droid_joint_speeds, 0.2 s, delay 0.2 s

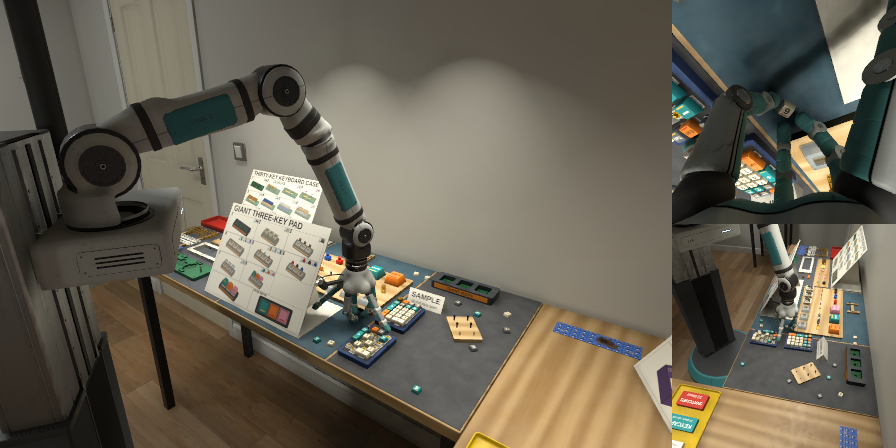R joints -15 67 89 0 24 -27, 581 143 15, 0 0 -100, 74 67 0, 27, tips 0 -22 147, 112 -37 129, 13 17 147, -13 17 147, -110 -36 132. Torso joints 872. Base. Camera 255 -787 644, 26 90 -34, 96 -29 -2

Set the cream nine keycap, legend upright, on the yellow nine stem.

[0.00, 0.00, 0.00, 0.00, 0.00, 0.00, 0.89, 0.000, 0.018, 0.000, 0.000, 0.000, 0.000, -0.010, -0.015, 0.000, 0.011, -0.016, -0.001, 0.007, 0.000, 0.002, 0.000, 0.000, 0.000, 0.00]
